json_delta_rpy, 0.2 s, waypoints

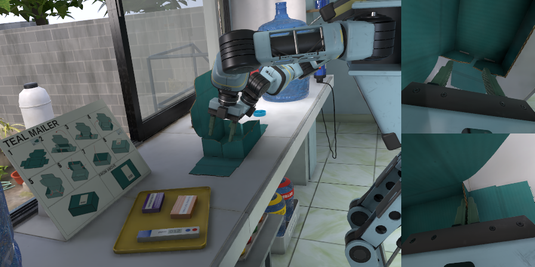R 571 -97 48, 58 -1 -81, -2 -100 0, 2. L 533 136 89, 28 1 -96, -96 2 -28, 64. Base. Camera 62 1327 524, 40 -86 -31, -92 -38 -11

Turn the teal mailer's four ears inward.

{"right": {"position": {"x": -0.8, "y": 4.0, "z": -2.6}, "rotation": {"roll": 0.4, "pitch": 0.7, "yaw": 1.0}, "grip": 0.00}, "left": {"position": {"x": 2.1, "y": -0.5, "z": -11.3}, "rotation": {"roll": 0.0, "pitch": 5.6, "yaw": 0.0}, "grip": 0.59}}
